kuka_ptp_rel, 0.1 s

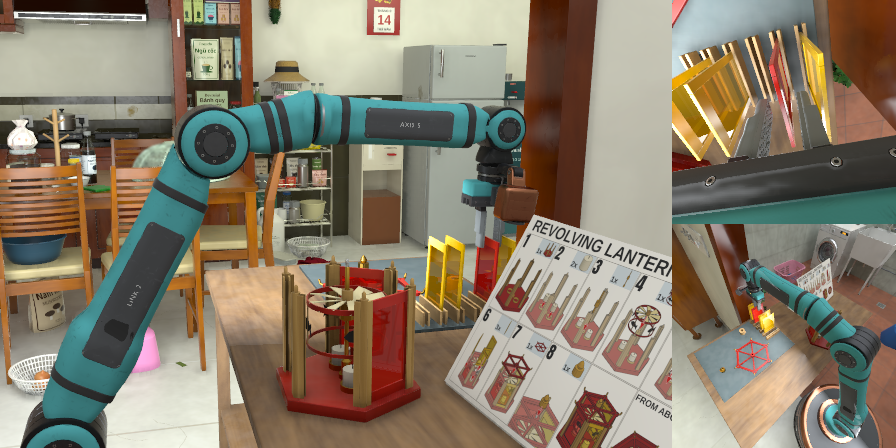R joints 3 23 70 0 89 91, 877 -49 156, -4 0 -100, 100 -8 -4, 26. Camera 124 -1265 491, 33 92 -21, 94 -33 1

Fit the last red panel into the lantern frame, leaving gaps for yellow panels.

; hold
